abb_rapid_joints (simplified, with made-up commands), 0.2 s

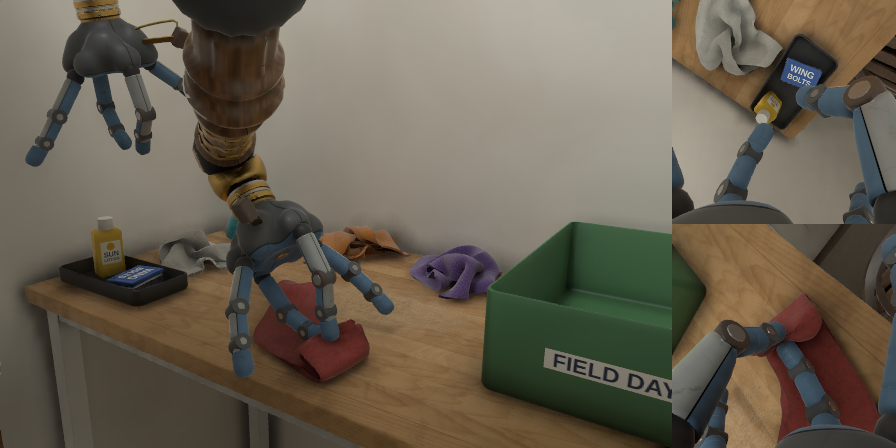R joints 14 3 -60 70 -19 -108 -31, 353 -137 43, -16 -66 -73, 18 71 -68, 0, tips 0 -11 179, 116 0 177, -5 8 177, -117 0 177. L joints -8 -23 7 131 2 -96 78, 410 249 250, 21 0 -98, -25 -97 -5, 41, tips 0 30 179, 146 0 158, 0 -30 179, -144 0 160. Torso joints 692. Base. Camera -181 -481 339, 83 50 -25, 52 -86 0
T_ROB_R: MoveAbsJ [13.6,2.8,-59.6,69.5,-19.1,-108.4,-30.7], v10, fine, tool0;
T_ROB_R: g_MoveTo 0.0;
T_ROB_R: Set_thumb [0.0,-11.4,179.4];
T_ROB_R: Set_index [116.4,0.0,176.7];
T_ROB_R: Set_middle [-5.0,8.2,177.3];
T_ROB_R: Set_ring [-116.6,0.0,176.6];
T_ROB_L: MoveAbsJ [-8.1,-23.1,6.7,130.5,2.0,-95.7,77.8], v10, fine, tool0;
T_ROB_L: g_MoveTo 40.7;
T_ROB_L: Set_thumb [0.0,30.0,178.7];
T_ROB_L: Set_index [145.8,0.1,157.5];
T_ROB_L: Set_middle [-0.1,-30.2,178.9];
T_ROB_L: Set_ring [-143.6,0.0,159.7];
Set_torso [692.0];
Set_base [0.0,0.0,0.0];

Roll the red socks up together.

T_ROB_R: MoveAbsJ [13.2,3.2,-59.7,69.2,-18.6,-108.4,-30.4], v10, fine, tool0;
T_ROB_R: g_MoveTo 0.6;
T_ROB_R: Set_thumb [0.0,-15.4,177.4];
T_ROB_R: Set_index [140.4,0.0,161.7];
T_ROB_R: Set_middle [0.0,14.2,177.3];
T_ROB_R: Set_ring [-138.6,0.0,163.6];
T_ROB_L: g_MoveTo 40.4;
T_ROB_L: Set_thumb [0.0,30.2,178.8];
T_ROB_L: Set_index [145.8,0.1,157.6];
T_ROB_L: Set_middle [-0.1,-30.4,178.9];
T_ROB_L: Set_ring [-146.9,0.0,156.5];
Set_base [0.0,0.2,0.0];
